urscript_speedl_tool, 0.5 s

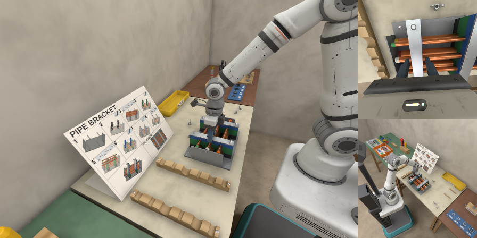R 127 461 565, 0 100 0, 42 0 91, 42. Base. Camera 558, -2 54 84, 100 4 0

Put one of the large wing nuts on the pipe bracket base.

speedl(in_tool([0.105, 0.109, -0.039, 0.00, 0.00, -0.16]), a=5)
rq_move(129)
set_base([0.000, 0.000, 0.000])
